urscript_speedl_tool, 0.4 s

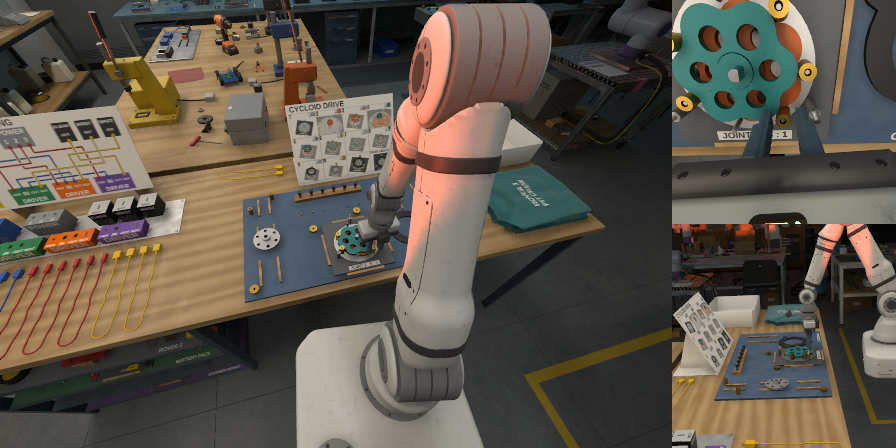R 119 654 424, 0 100 0, 95 0 30, 24. Base. Head -6 52. Camera 708, 0 79 62, 100 0 0

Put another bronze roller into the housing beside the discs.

speedl(in_tool([0.000, -0.001, -0.010, 0.00, 0.00, 0.00]), a=5)
rq_move(198)
set_base([0.000, 0.000, 0.000])
set_head([0.00, 0.00])
